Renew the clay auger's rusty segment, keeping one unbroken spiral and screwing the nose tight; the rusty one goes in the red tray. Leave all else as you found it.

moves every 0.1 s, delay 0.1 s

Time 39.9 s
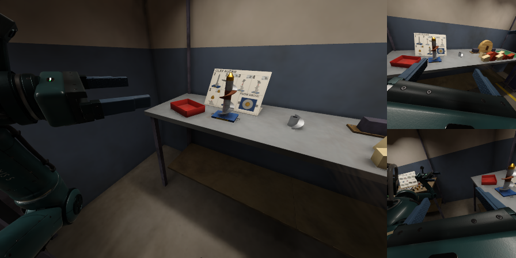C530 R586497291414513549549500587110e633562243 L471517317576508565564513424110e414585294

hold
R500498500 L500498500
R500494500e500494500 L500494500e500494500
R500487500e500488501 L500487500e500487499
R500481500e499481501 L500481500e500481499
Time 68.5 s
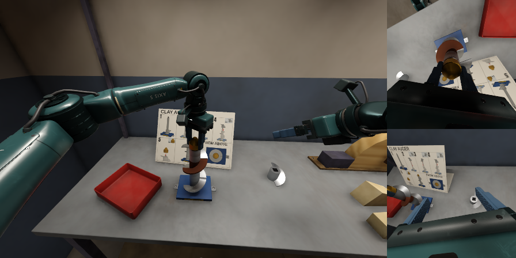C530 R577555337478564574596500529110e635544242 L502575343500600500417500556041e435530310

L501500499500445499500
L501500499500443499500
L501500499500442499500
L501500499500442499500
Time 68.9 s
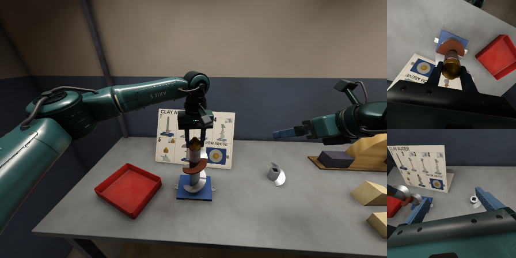C530 R577555337478564574596500529110e635544242 L502574343500600500402500482041e435528309

L501500499500442499500
L502500499501442499500e500492498
L502500499501442499500
L502500499501442498500
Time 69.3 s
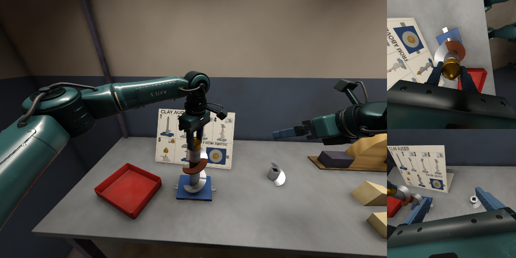C530 R577555337478564574596500529110e635544242 L502575343499600499447499415041e436526309

L501500499501442498500
L501500499501442498500
L501500499501441499500
L501500500501441499500e500491497
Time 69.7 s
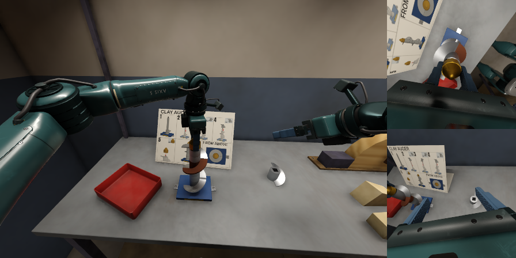C530 R577555337478564574596500529110e635544242 L502574343500600499526499403041e436524308

L501500500501442499500
L501500500501442499500
L501500500501442500500
L501500500501443500500
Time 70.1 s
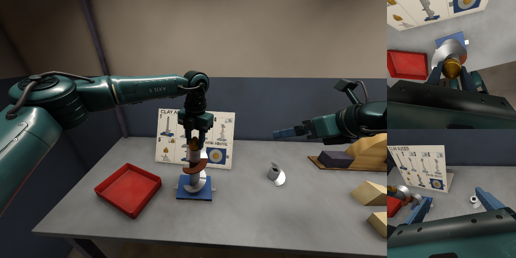C530 R577555337478564574596500529110e635544242 L502574343500600499589499455041e436521307

L501500500501443500500
L501500500501442500500
L501500500501442500500e502488495
L501500500501443500500
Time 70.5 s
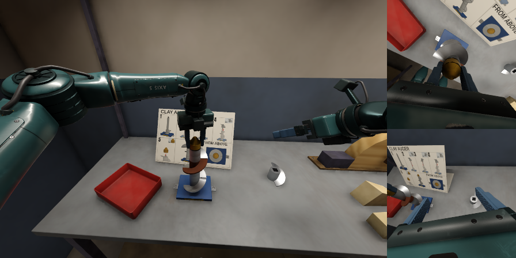C530 R577555337478564574596500529110e635544242 L502574343500600499594500535041e436518306

L501500500501443499500
L501500500501443499500
L501500500501444499500
L501500500501454499500
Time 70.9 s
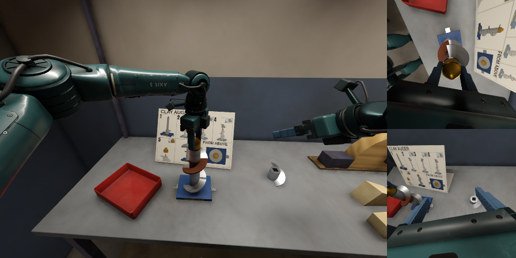C530 R577555337478564574596500529110e635544242 L502574343500600499538501592041e438514305

L501500500501466499500
L501500500501481499500
hold
hold
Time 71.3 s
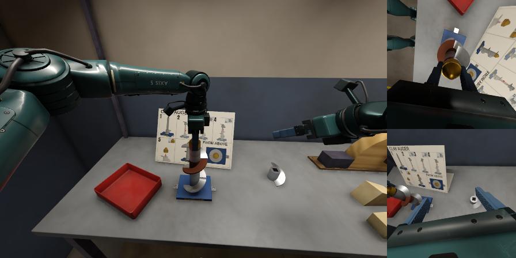C530 R577555337478564574596500529110e635544242 L502574343500600499497501600041e439511304

hold
L501500500501501500512
L501500500501504500500
L500500500501519500500
L499500500500536500500
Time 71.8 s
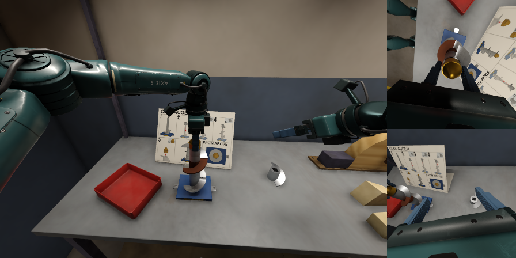C530 R577555337478564574596500529110e635544242 L502574343500600499499501600052e439511304

L499500500500549500500
L500500501500555500500
L500500500500557501500
L500500500500557501500
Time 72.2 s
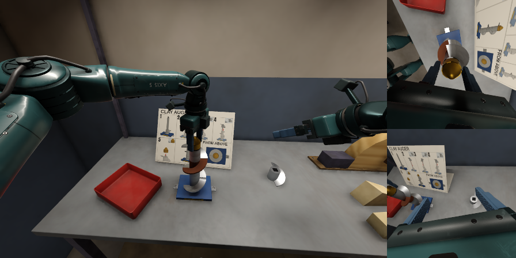C530 R577555337478564574596500529110e635544242 L502574343500600500550500587053e437515305

L500500500500557501500
L500500500500557500500e499506503
L500501500500557500500
L500500500500557501500
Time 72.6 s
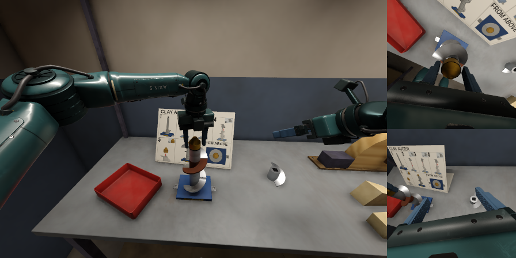C530 R577555337478564574596500529110e635544242 L502574343500600500599500512053e436518306

L500500500500557501500
L500500500499558501500
L500500500500558501500
L500500500500557500500
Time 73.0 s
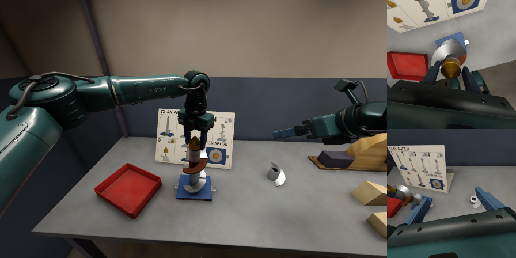C530 R577555337478564574596500529110e635544242 L502574343500600500576500435053e436522308

L500500500500557500500
L500500500500557501500
L500501500500557501500e501503501
L500500500500557501500
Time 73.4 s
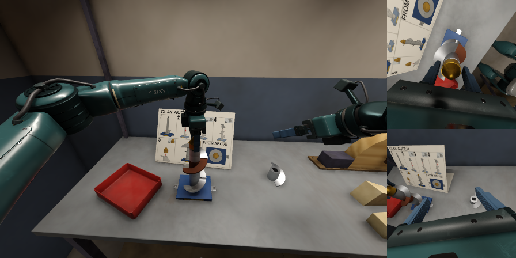C530 R577555337478564574596500529110e635544242 L502574343501600500504500400053e435525308

L500500500500557501500
L500500500499557501500
L501500500499558501500
L501500500500558501500
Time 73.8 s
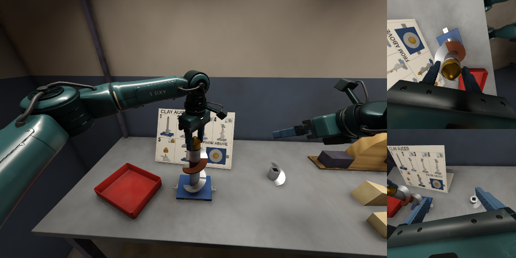C530 R577555337478564574596500529110e635544242 L502574343500600500430500429053e435526309

L500500500500557500500
L499500500500557500500
L500500500500557501500
L500500500500555501500
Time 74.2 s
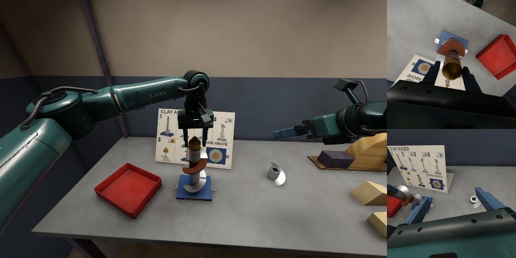C530 R577555337478564574596500529110e635544242 L502574343501600500400501504053e435529309

L501500500500546501500
L500501500500534501481
L500501500500519500500
L500500500
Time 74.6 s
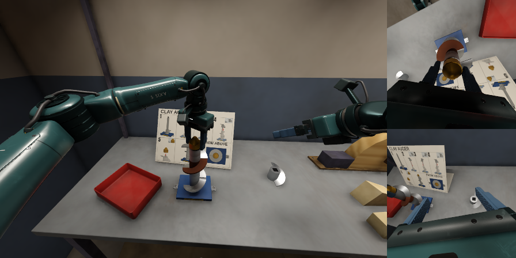C530 R577555337478564574596500529110e635544242 L502574343500600500424500564049e436530310

hold
L501500499500497500500
L501499499500482500500
L501499499500464500504e501493499
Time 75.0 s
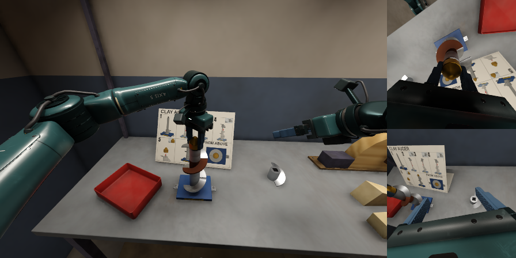C530 R577555337478564574596500529110e635544242 L502574343501600500427501568041e435530310

L501499499500451500500
L501499499500445499500
L501499499500443499500
L501499499500442499500
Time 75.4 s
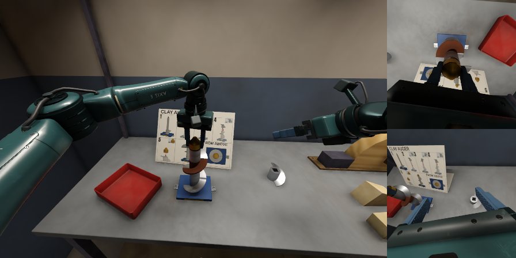C530 R577555337478564574596500529110e635544242 L502574343500600500401500513041e435529309

L501499499500442499500
L501499499500442499500
L502499499501442499500
L502499499501442499500e500493498
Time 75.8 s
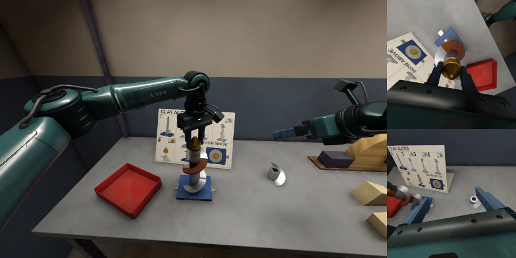C530 R577555337478564574596500529110e635544242 L502574343500600499423499436041e436527309

L502499499501442499500
L502499499501442498500
L502499499501442498500
L502499499501442499500e499491497
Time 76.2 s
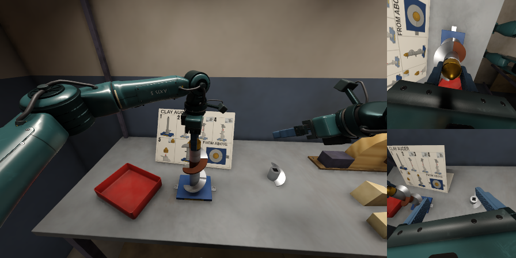C530 R577555337478564574596500529110e635544242 L502574343499600499495499400041e436525308

L502499500501442499500
L502499500502442499500
L501499500502441499500
L501499500502441499500
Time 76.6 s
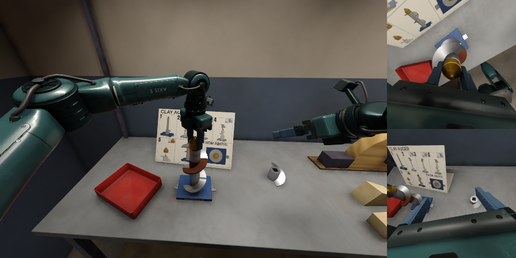C530 R577555337478564574596500529110e635544242 L502574343500600499570499429041e436522308

L501499500501442500500
L501499500501443500500e502489496
L501499500501443500500
L501499500501442500500
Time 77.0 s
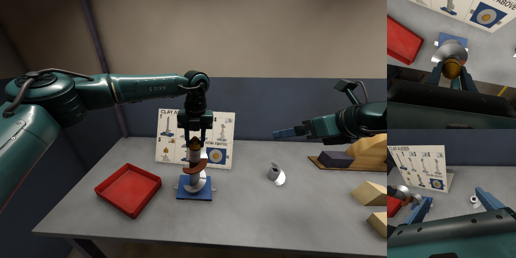C530 R577555337478564574596500529110e635544242 L502574343500600499600500504041e436519307

L501499500501442499500
L501499500501443499500
L501499500501443499500
L501499500501444499500
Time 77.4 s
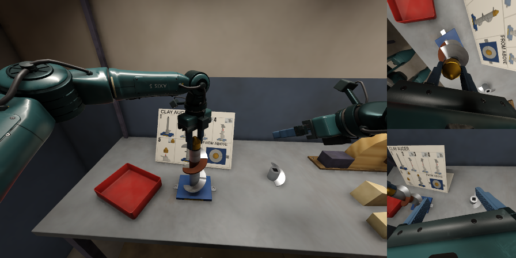C530 R577555337478564574596500529110e635544242 L502574343500600499564501576041e437515305

L501499500501454499500e502489495
L500499500501466499500
L500499500501481499500
hold
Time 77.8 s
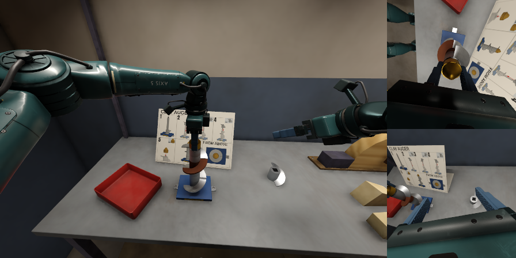C530 R577555337478564574596500529110e635544242 L502574343500600499504501600041e438512304

hold
hold
L500500500501501500512
L500500500501504500500
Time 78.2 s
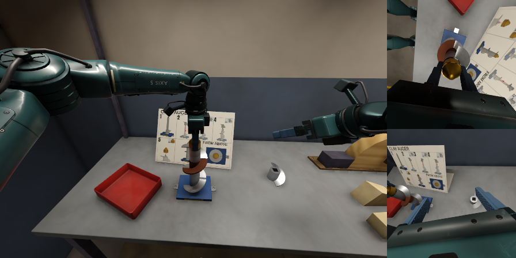C530 R577555337478564574596500529110e635544242 L502574343500600499498501600041e438511304

L500500500501519500500
L500500500500536500500
L500500500500548500500
L500500500500554500500
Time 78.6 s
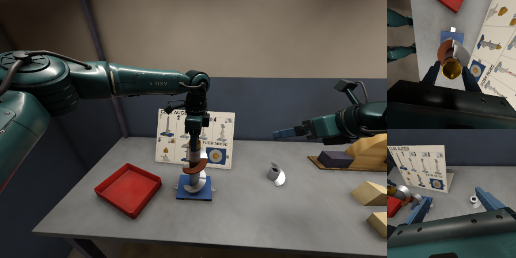C530 R577555337478564574596500529110e635544242 L502574343500600500524500597053e438513304

L500500499500557501500
L500500500500557501500
L500500500500557501500
L500500500500557501500
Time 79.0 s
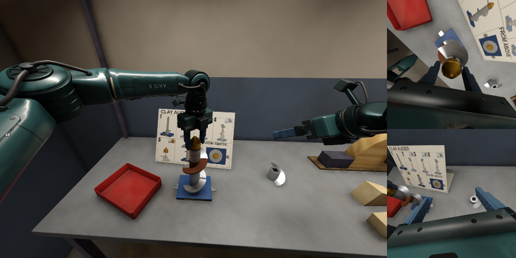C530 R577555337478564574596500529110e635544242 L502574343500600500581500559053e436517306

L500501500500558501500
L500500500500558500500
L500500500499557500500
L500500500500557501500
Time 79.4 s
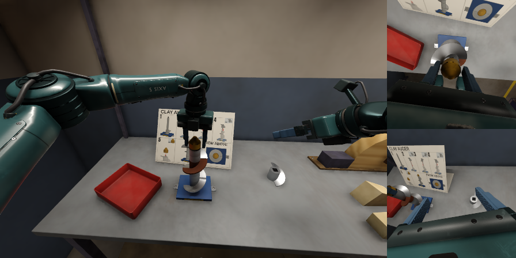C530 R577555337478564574596500529110e635544242 L502574343501600500596500471053e436520307

L501500500500557501500e501504501
L500500500500557501500
L500500500500557501500
L500500500500557501500
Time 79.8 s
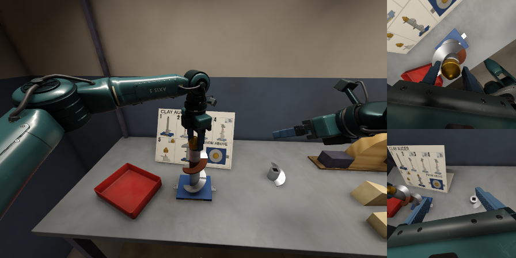C530 R577555337478564574596500529110e635544242 L502573343500600500544500410053e436523308

L500500500500557501500
L500501500499557501500
L500500500499558500500
L500500500499558500500
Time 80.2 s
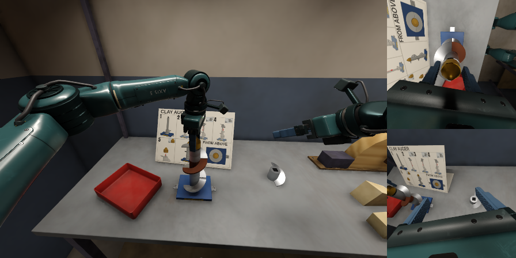C530 R577555337478564574596500529110e635544242 L502574343500600500474500403053e435525309

L500500500500557501500
L500500500500557501500
L501500500500557501500e500501500
L500500500500557500500
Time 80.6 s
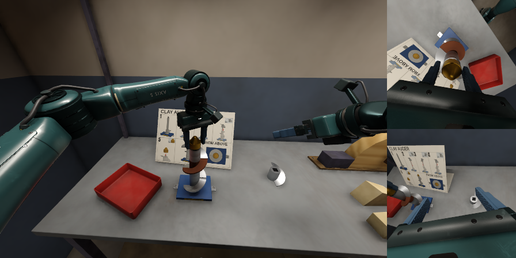C530 R577555337478564574596500529110e635544242 L502574343500600500407500463053e435528309

L500500500500557501500
L500501500500555501500
L500500500500546501500
L500500500500534500477
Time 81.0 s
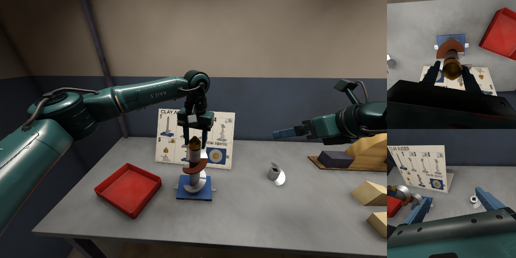C530 R577555337478564574596500529110e635544242 L502574343500600500409500542053e436529310

L500500500500519500500
hold
hold
L500500500500497500500
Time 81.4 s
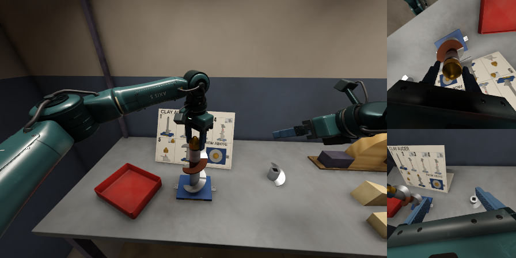C530 R577555337478564574596500529110e635544242 L502574343501600500428500569053e435530310

L500500500500483500500
L501500499500466500500
L501500499500453499500
L501500499500446499500
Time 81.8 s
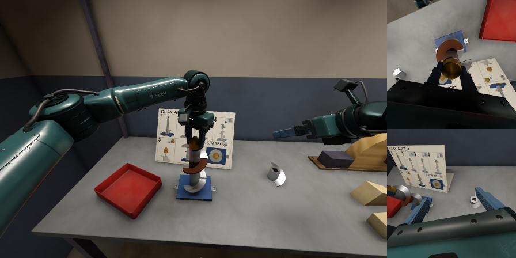C530 R577555337478564574596500529110e635544242 L502574343500600500413500550041e436530310

L501500499500444499500
L501500499500444499500e499493498
L501500499500444499500
L501500499500443499500
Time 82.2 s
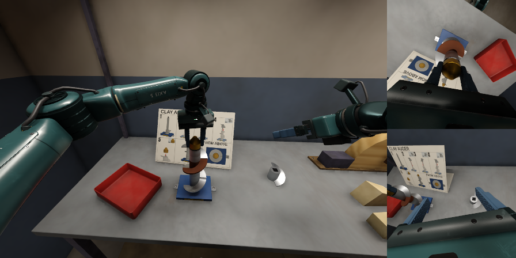C530 R577555337478564574596500529110e635544242 L502574343500600500403500475041e436528309

L502500499501444498500
L502500499501444498500
L502500499501444498500
L502500499501444498500
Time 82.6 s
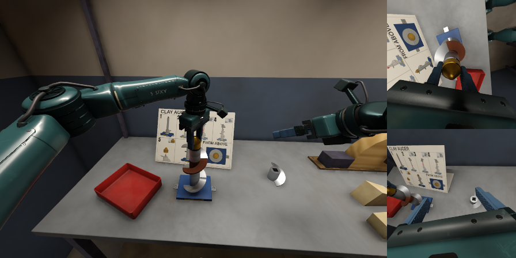C530 R577555337478564574596500529110e635544242 L502574343499600499451499413041e436526309

L502500499501444499500e500492498
L502500499502444499500
L502500500502444499500
L502500500502444499500
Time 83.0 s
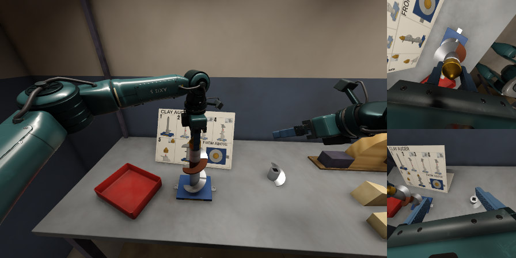C530 R577555337478564574596500529110e635544242 L502574343500600498519499402041e436523308

L502500500502443499500
L502500500502443499500
L501499500502444499500
L501499500502444500500e501488496
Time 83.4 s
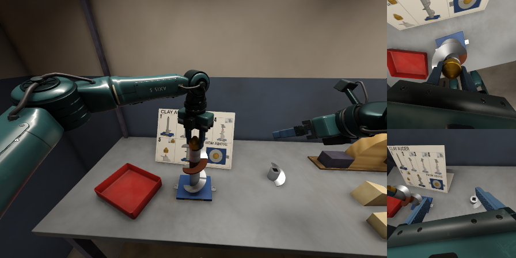C530 R577555337478564574596500529110e635544242 L502574343500600499589499455041e436521307

L501498500501444500500
L501497500501444500500
L501497500501444500500
L501496500501446500500
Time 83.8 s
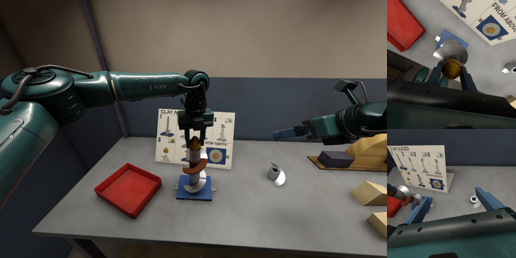C530 R577555337478564574596500529110e635544242 L502574343500600499594500533041e436518306

L500497500501455499500
L500497500501467499500
L500498500500482500500
hold
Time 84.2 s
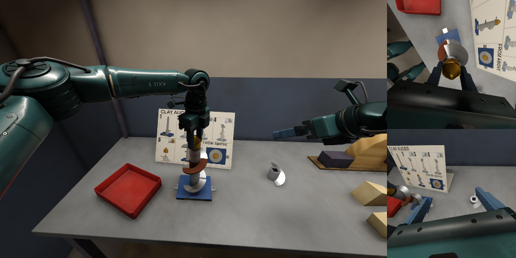C530 R577555337478564574596500529110e635544242 L502573343501600500555500583041e437514305

hold
hold
R486503500500498500460 L500495500
R471506500500496500460 L500491500
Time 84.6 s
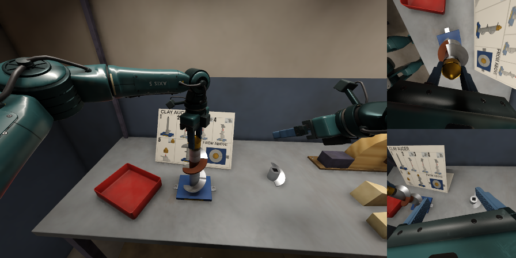C530 R577555337478564574596500529110e635544242 L502573343500600500551500586041e437514305

R455509500499494500462 L500489500
R447509500500493500500 L500488500
R443510500500492500500 L500482500
R443511500500491500500e483503542 L499475499
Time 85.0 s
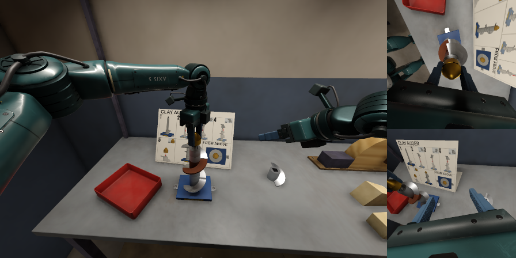C530 R560558337472564571593500536079e632546253 L502569343500600500551500586041e437513304

R443511499500491500500e478502543 L496468499501500500500
R443510499500492500500e474503544 L489465499502500501500
R443510499500492500500e472504542 L472472500506500502500
R443510500500492500500 L455484500510500503500
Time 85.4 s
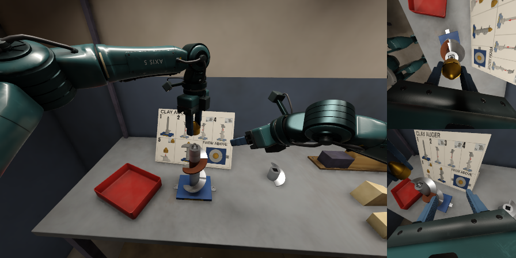C530 R536563337464565567588500547068e623547272 L500557343500600501551499586041e437508302

R444510500500492500500 L444493500512500503500
R447510500500492500500 L442496499513500504500e448493477
R459508500500494501500 L442496499513500504500e450495474
R473505499500496501500 L443496498513500504500e452500472
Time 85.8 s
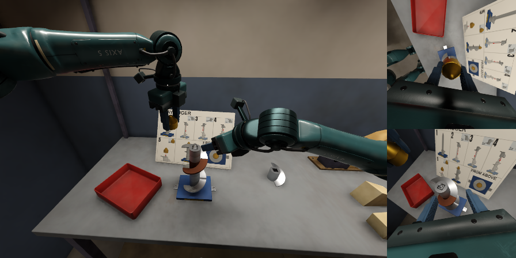C530 R513567337457565563582500557068e609549287 L479553343495598518551487585041e418504294

R487502499 L442496499512500504500e453505471
L442496499512499505500
L442495499513499504500
L443496499513500504500
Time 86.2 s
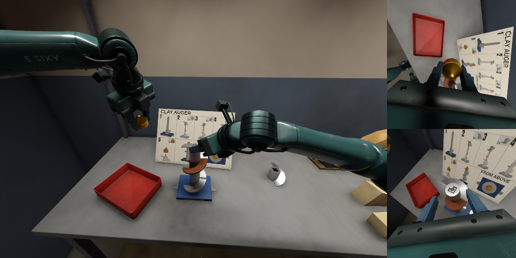C530 R506568337454564561580500560068e604550292 L455551343490593535552475581041e398505282

L442496499513500504500
L442496499513500505500
L442495498513500504500e467530462
L443495498513500504500e471533461
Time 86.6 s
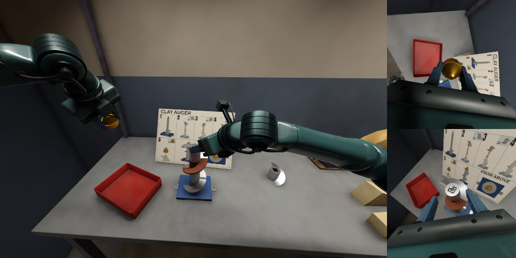C530 R506568337454564561580500560068e604550292 L430550342485584553554462575041e380515267

L444495498512499504500
L447496499512499504500
L458496499510500503500
L473496499507500503500
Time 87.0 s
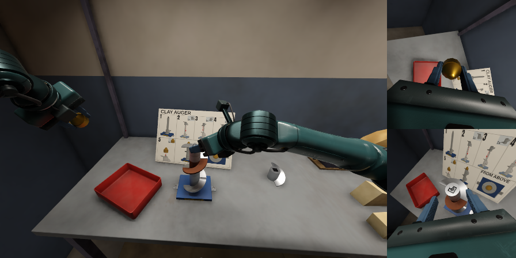C530 R506568337454564561580500560068e604550292 L410548342481573565556454569041e370531252

L487497499
hold
hold
hold
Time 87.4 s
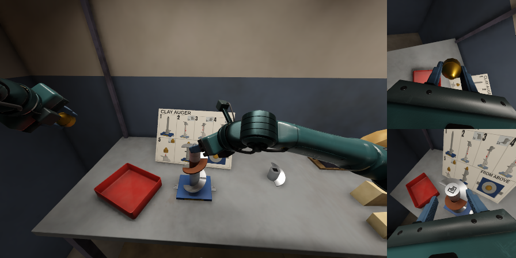C530 R506568337454564561580500560068e604550292 L399548341478567571557450565041e368537247

R495510507
R491519514
R488525518
R489523517
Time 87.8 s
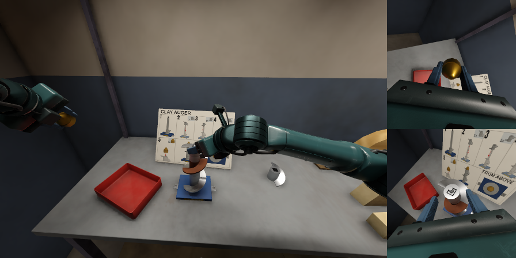C530 R504572340454564561580500560068e602552293 L399548341478567571557450565041e368537247

R491518513
R494513508
R497506504
hold
